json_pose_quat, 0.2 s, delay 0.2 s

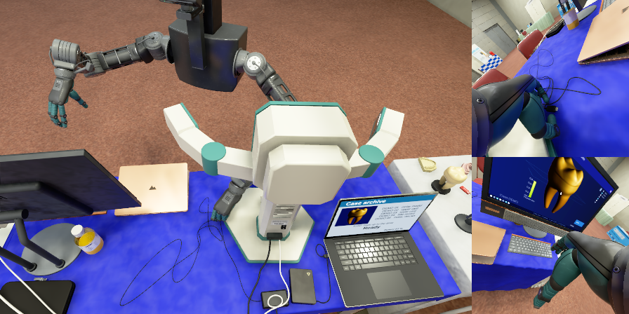R 552 -317 976, 0 0 -100, 100 0 0, 96, tips 15 -12 123, 21 106 124, 4 106 125, -13 107 122. L 622 308 703, 6 -2 -100, -94 33 -6, 17, tips 17 -25 106, 17 -69 108, 6 -43 74, -10 -40 66. Base. Camera 1053 489 1624, -61 -19 -77, -33 94 3
{"right": {"position": [0.552, -0.317, 0.976], "rotation": [0.000, 0.707, 0.707, 0.000], "gripper": 0.096, "thumb": [0.015, -0.012, 0.123], "index": [0.021, 0.106, 0.124], "middle": [0.004, 0.106, 0.125], "ring": [-0.013, 0.107, 0.122]}, "left": {"position": [0.622, 0.308, 0.703], "rotation": [0.016, -0.577, 0.816, -0.026], "gripper": 0.017, "thumb": [0.017, -0.025, 0.106], "index": [0.017, -0.069, 0.108], "middle": [0.006, -0.043, 0.074], "ring": [-0.010, -0.040, 0.066]}, "base": [0.000, 0.000, 0.000]}

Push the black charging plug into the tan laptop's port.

{"left": {"position": [0.622, 0.308, 0.693], "middle": [0.006, -0.044, 0.075]}}
